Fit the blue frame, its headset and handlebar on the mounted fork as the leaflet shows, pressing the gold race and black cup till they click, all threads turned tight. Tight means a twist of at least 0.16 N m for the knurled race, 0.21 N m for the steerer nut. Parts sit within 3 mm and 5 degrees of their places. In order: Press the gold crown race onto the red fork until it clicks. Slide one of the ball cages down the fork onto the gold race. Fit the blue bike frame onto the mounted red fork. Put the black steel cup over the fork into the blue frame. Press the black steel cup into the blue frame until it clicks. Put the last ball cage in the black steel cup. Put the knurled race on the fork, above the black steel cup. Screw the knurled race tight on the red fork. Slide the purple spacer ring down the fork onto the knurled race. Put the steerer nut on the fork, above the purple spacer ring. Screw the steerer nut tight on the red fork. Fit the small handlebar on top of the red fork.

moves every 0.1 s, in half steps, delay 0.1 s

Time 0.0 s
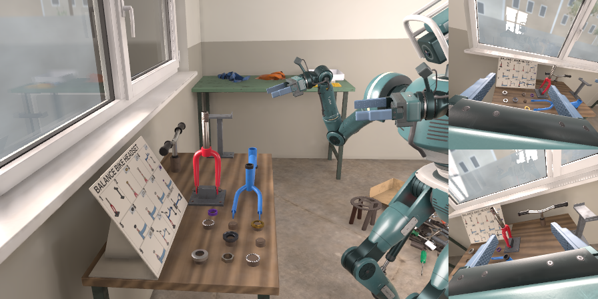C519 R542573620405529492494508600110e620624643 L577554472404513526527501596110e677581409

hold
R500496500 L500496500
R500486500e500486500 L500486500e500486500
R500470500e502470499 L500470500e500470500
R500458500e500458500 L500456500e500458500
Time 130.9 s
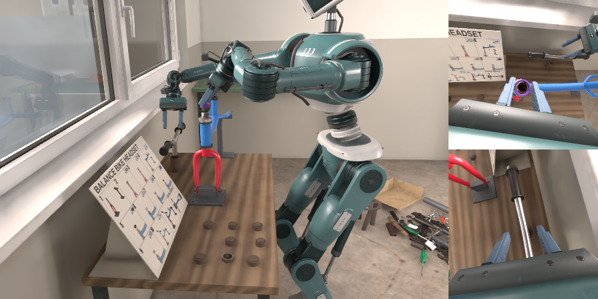C519 R440612638497588454400500508056e513552685 L479572574442580518530500595032e522539490

hold
hold
hold
L498512505
L495522509
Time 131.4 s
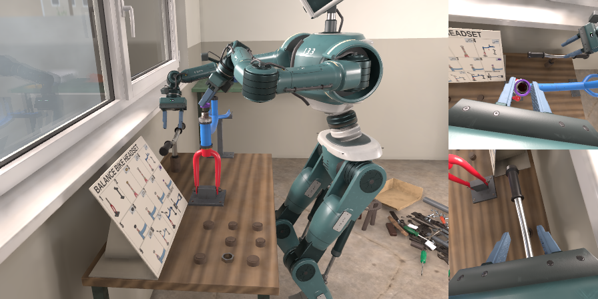C519 R440612638497588454400500508056e513552685 L479572575443580519531500595032e522540490

L496526506
L498522501
L500522500
L500522500
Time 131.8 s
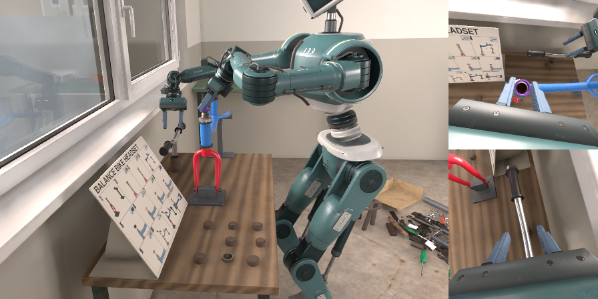C519 R440612638497588454400500508056e513552685 L478577576442580519531500595032e522542491

L500522500
L500520500
L500514500
hold
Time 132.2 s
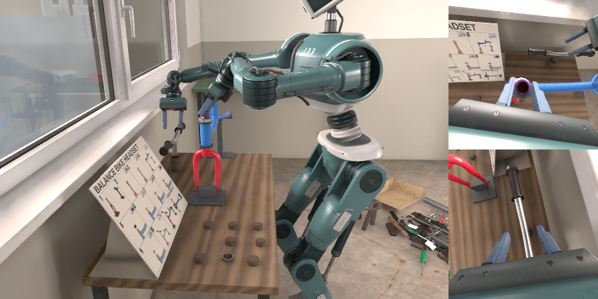C519 R440612638497588454400500508056e513552685 L479581576443580519531500595032e522544491

hold
L500500500500500500512
hold
hold
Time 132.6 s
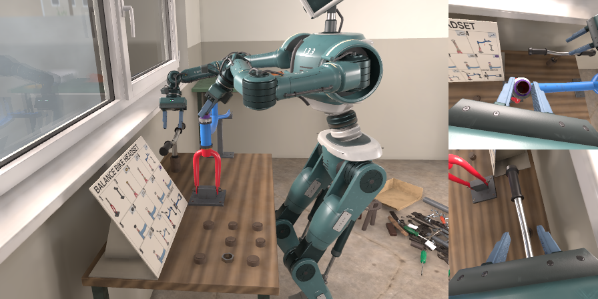C519 R440612638497588454400500508056e513552685 L478582576443580519531500595039e522545491

hold
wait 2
L519496493500500500507
L541496484500498500500
L560500468499492498500
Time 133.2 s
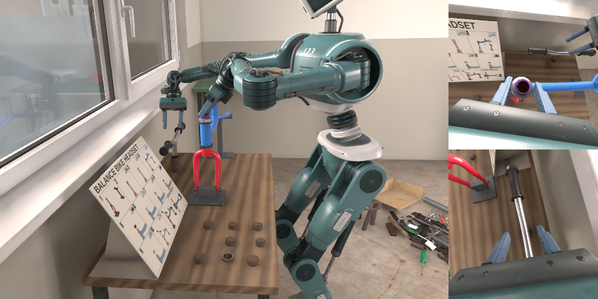C519 R440612638497588454400500508056e513552685 L480582575443580519531500595050e523545490

L566510450497482493500
L550532429498460484500
L527552414498440479500
L514564409499432475500
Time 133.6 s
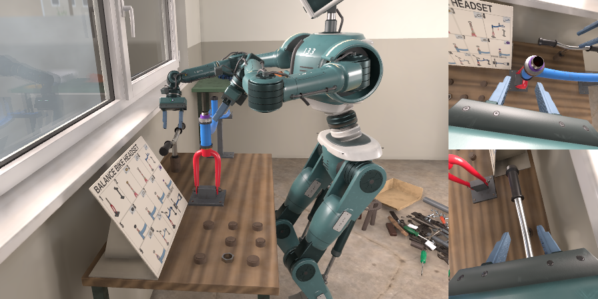C519 R440612638497588453400500508056e513552685 L492584565444583510517500599051e526546484

L511566408501430474500
L509566408503430475500
L510566410506430476500
L511564412511430479500
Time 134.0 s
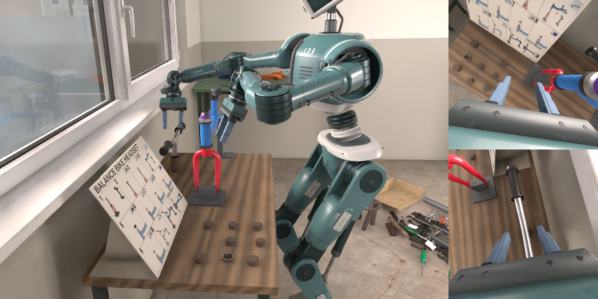C519 R440612638497588454400500508056e513552685 L494598546461591487466500594051e531552479

L511562414514430480500
L509562415515432483500
L508562417516432485500
L507564420518430486500
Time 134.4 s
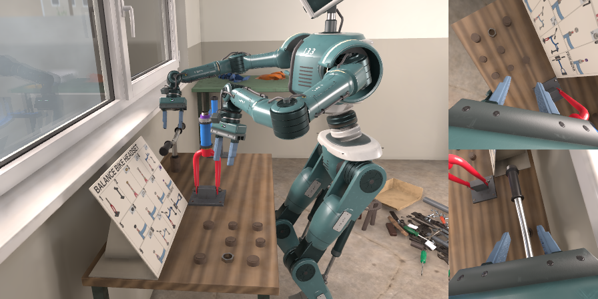C519 R440612638497588454400500508056e513552685 L496611527484597482424500566051e541559470

L505562421522430489500
L505560421523432493500
L505560419520430496500
L502562418514430499500e554504473
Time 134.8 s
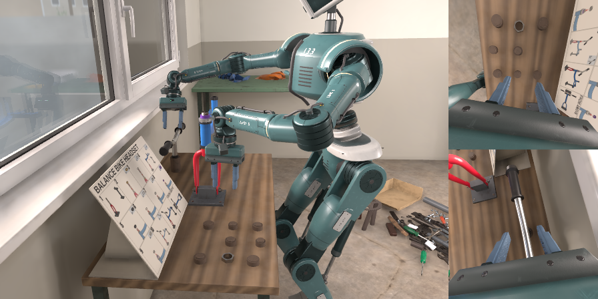C519 R440612638497588453400500508056e513552685 L498625510499600493402500520051e554563462

L501564416509430501500e545500478
L502562413503430501500e537506485
L503562415500430500500e529512493
L501554425500438500500e520510496
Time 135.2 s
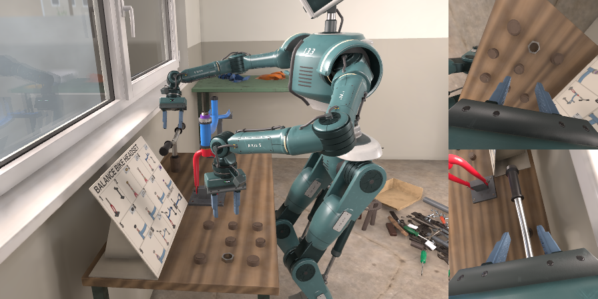C519 R440612638497588454400500508056e513552685 L499638492500600500405500468051e563564457

L501544437500450500500
L500532455498464501500
L500520472498478501500
L499508487500490500500
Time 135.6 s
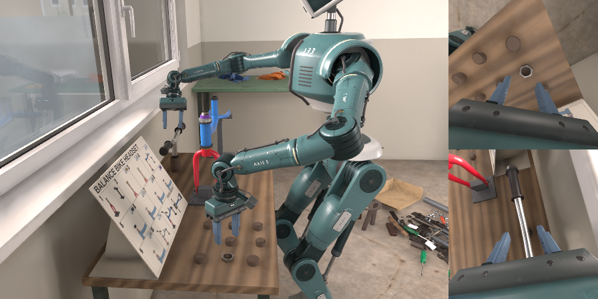C519 R440612638497588454400500508056e513552685 L499648478500600500424500435051e567566457

hold
hold
hold
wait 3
L501520502
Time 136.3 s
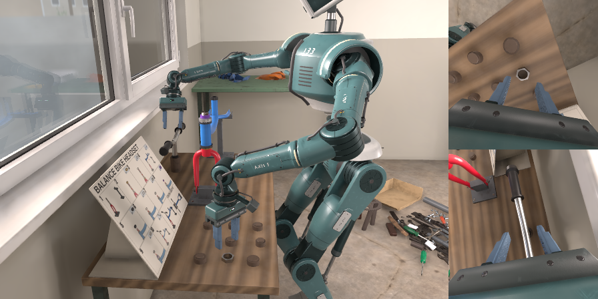C519 R440612638497588454400500508056e513552685 L499649477500600500427500432051e567567457

L503540501
L504550500498502501500
L502546499498502501500
L502538499
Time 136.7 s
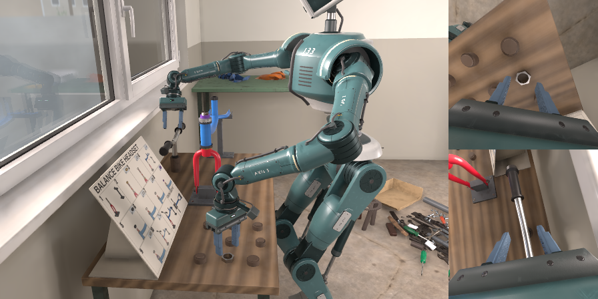C519 R440612638497588454400500508056e513552685 L500656477500600500427500432051e566569458

L502528499
L500516500
hold
hold
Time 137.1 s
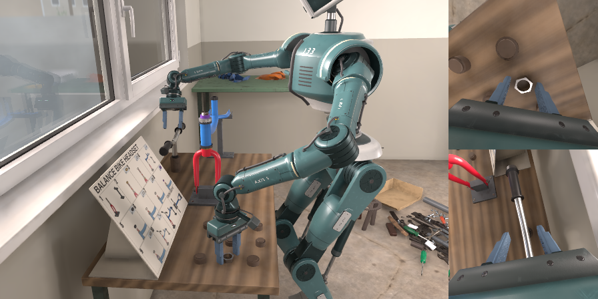C519 R440612638497588454400500508056e513552685 L500662477500600500426500432051e565572460

L500500500
L500500500500500500460
L500500500500500500460
L500500500500500500460
L500500500500500500460
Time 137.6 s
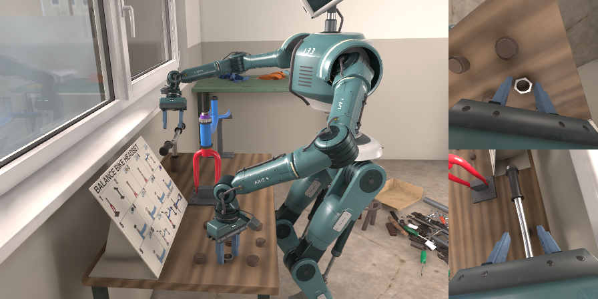C519 R440612638497588454400500508056e513552685 L500662477500600500426500432041e565572460

hold
hold
hold
hold
L500480500500494500500
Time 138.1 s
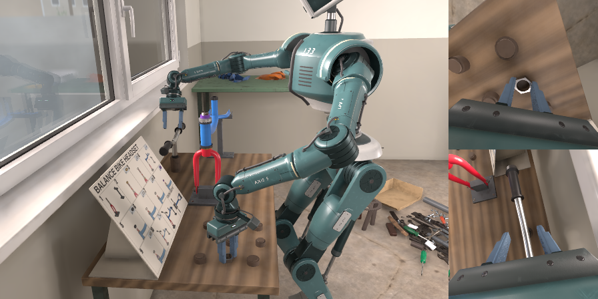C519 R440612638497588454400500508056e513552685 L500662477500600500426500432031e565572460

L499458503500488500500
L497432514500480500500
L493418531502474499500
L487414550499470498500
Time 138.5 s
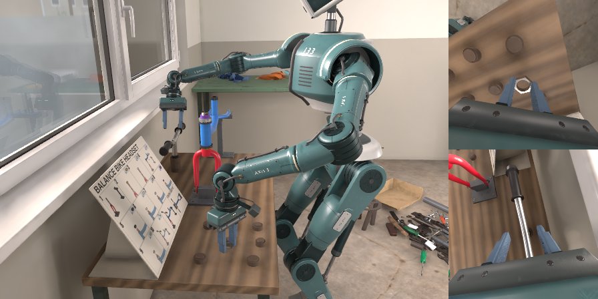C519 R440612638497588454400500508056e513552685 L499652479500600500434499425031e567569458

L483420567499468498500
L482422574501468497500e469488508
L482426574502470499500e463486510
L482426574502470499500e461492515
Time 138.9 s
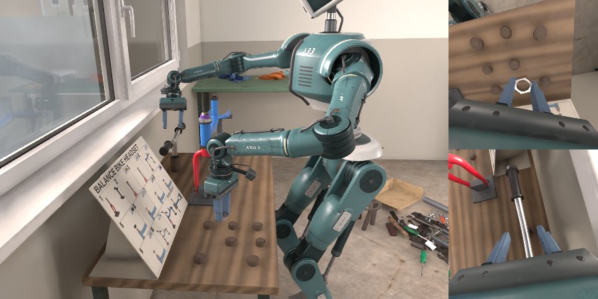C519 R440612638497588454400500508056e513552685 L496634492500600500453500412031e563566458

L481424576501468497500e455496522
L482424574499468498500
L482426574500470500500
L482426574500470500500
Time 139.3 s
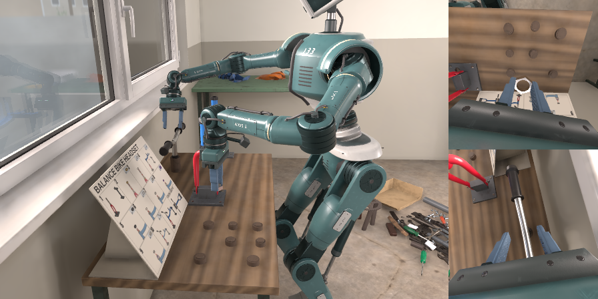C519 R440612638497588454400500508056e513552685 L492618508500600499475499403031e554564462

L480424575501468497500
L480424575501468497500
L480424575500468500500e441466540
L482424574500470500500e443448540
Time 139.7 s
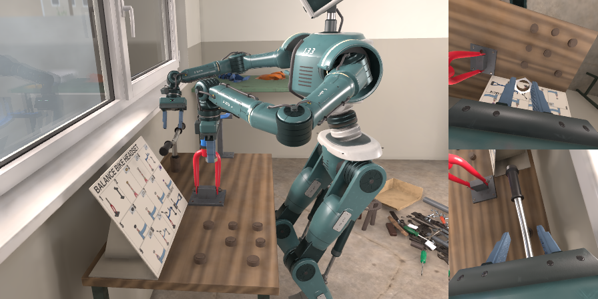C519 R440612638497589454400500508056e513552685 L487602524501600500498500400031e542562470

L482424574500470500500e445432541
L482426574502470499500e450424543
L482426576502468499500e453422551
L481426578501468497500e454428559
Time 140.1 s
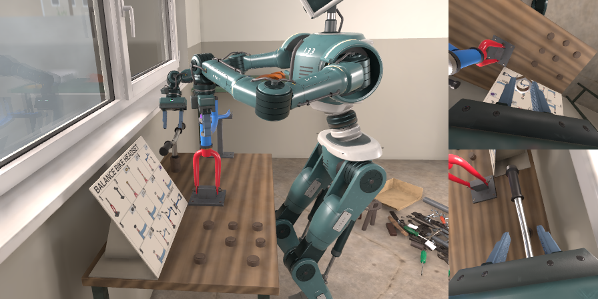C519 R440612638497589454400500508056e513552685 L483586540500600500520500402031e530549479

L479432579499468498500e459444570
L476450587500468500500e460464580
L476474591500470500500e465480585
L479492583500474500500e472488577
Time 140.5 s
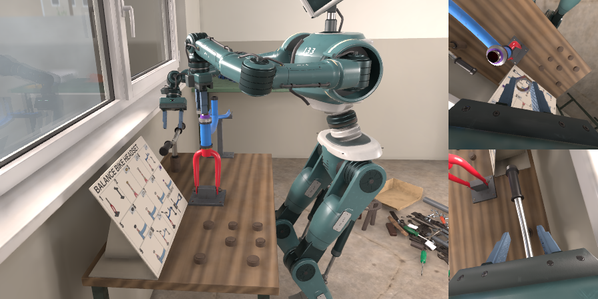C519 R440612638497588454400500508056e513552685 L479574557501600500543499410031e521537494

L482498569501478502500
L487504548501484502500
L491502532502490499500
L495502515
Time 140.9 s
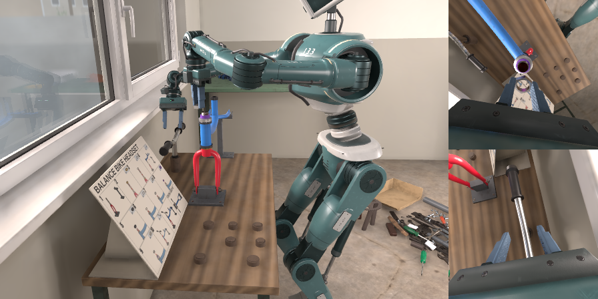C519 R440612638497588454400500508056e513552685 L476574571500600500555499417031e516535508

L500500504
hold
hold
L500500500
hold
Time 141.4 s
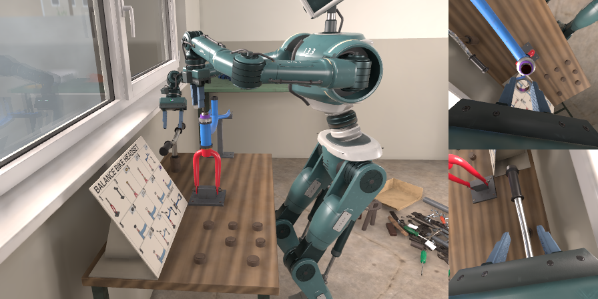C519 R440612638497588454400500508056e513552685 L475574572501600500556500417031e516535510

hold
L511502506
L522506513
L525510514
L521514511
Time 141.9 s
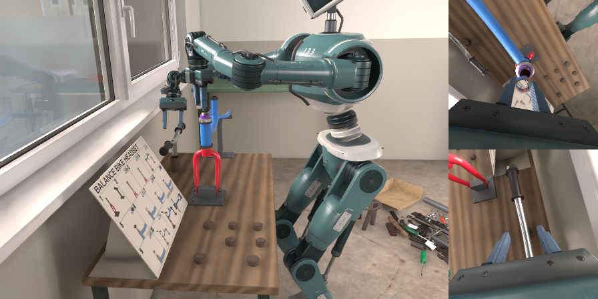C519 R440612638497588454400500508056e513552685 L478574574500600500556500417031e516535510

L514516508
L505516502
L500510500
hold
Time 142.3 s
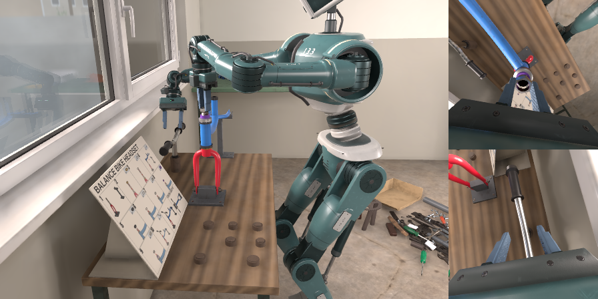C519 R440612638497588454400500508056e513552685 L481578575501600500556500417031e516537509

hold
L501500502
L501504502
L501508502
L501512502
L500512500
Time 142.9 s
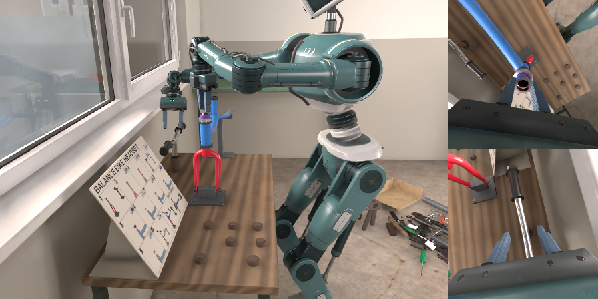C519 R440612638497588454400500508056e513552685 L480579575501600500556500417031e516538509

L500512500
L500510500
L500500500
hold
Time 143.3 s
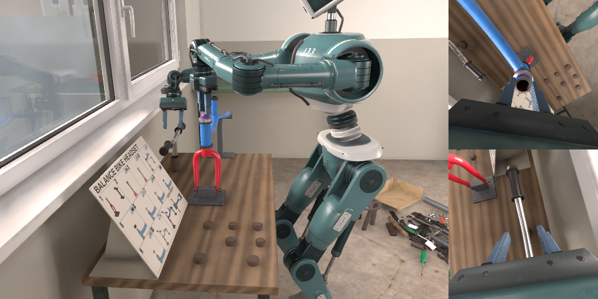C519 R440612638497588454400500508056e513552685 L481580575501600500556500417031e516539509

hold
hold
hold
hold
L500500500501532502500
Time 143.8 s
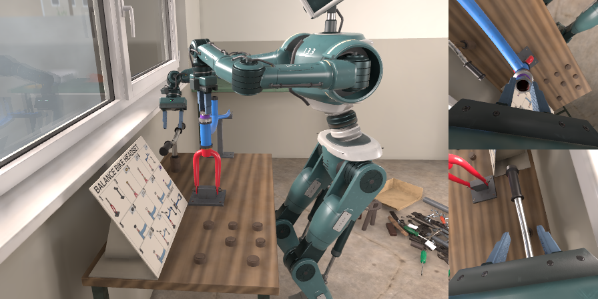C519 R440612638497588454400500508056e513552685 L481580575501600500556500417031e516539509

L500500500501566502500
L500500500501592502500
L500500500501604504500
L498500501503612503500e501494497
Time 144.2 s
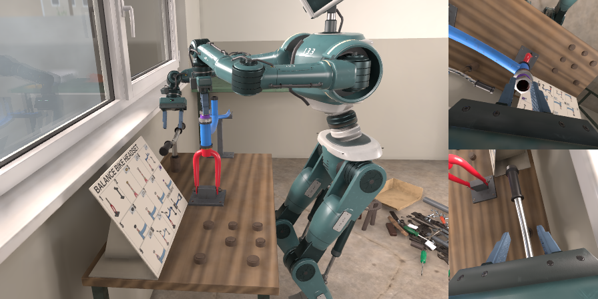C519 R440612638497588454400500508056e513552685 L481580575501600499509499400031e516539510

L498500501503614503500
L498500501504612505500
L499500503506612504500
L499500503505612502500e500500496
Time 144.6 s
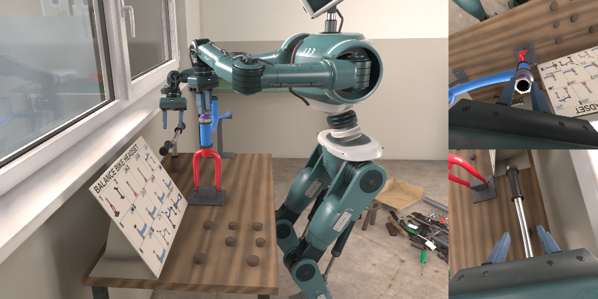C519 R440612638497588454400500508056e513552685 L481580575500600499434499425031e516539510

L499500503503614503500
L499500503503614503500
L501500502503612503500
Re498500501 L501500504503612503500e500496496
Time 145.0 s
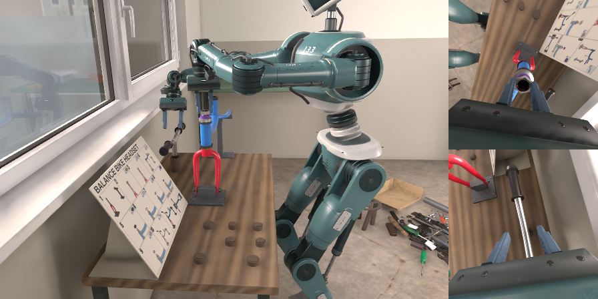C519 R440612638497588454400500508056e513551685 L480580574500600499400500498031e516539509

L501500504505614502500
L501500504503614503500
L501500504503614503500
Re500502500 L501500504503614503500e500498496
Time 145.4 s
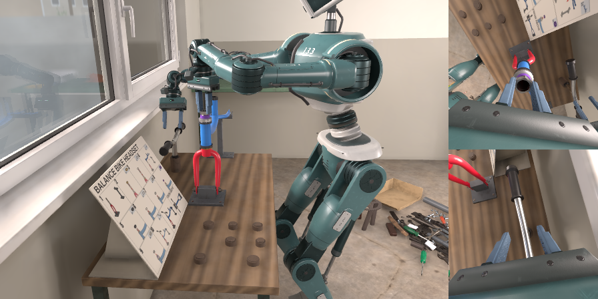C519 R440612638497588454400500508056e513551685 L480580575500600499430501572031e516538509

L503500503505614502500
L503500501505612502500
L503500501505612502500
L503500501505614502500e500498496
